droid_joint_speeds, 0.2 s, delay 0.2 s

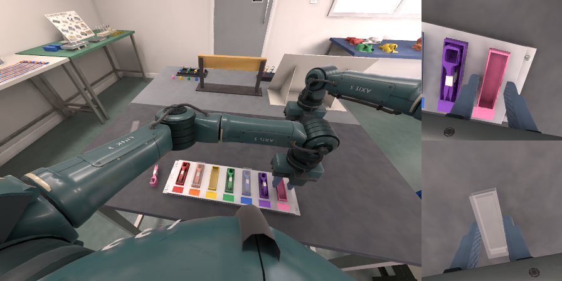R joints 97 25 -110 63 -76 78 31, 587 -191 78, -1 0 -100, 7 -100 0, 30. L joints 76 -11 -88 76 -105 91 90, 381 -149 38, 1 0 -100, 6 -100 0, 34. Torso joints 390. Base. Head 13 46. Camera 108 18 469, 68 16 -72, 22 -97 0

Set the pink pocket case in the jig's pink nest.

[0.00, 0.01, 0.00, 0.01, 0.00, 0.00, 0.00, 0.81, 0.06, 0.73, 0.11, 0.61, 0.10, 0.09, -0.05, 0.60, 0.000, 0.000, 0.000, 0.00, 0.00, 0.00]
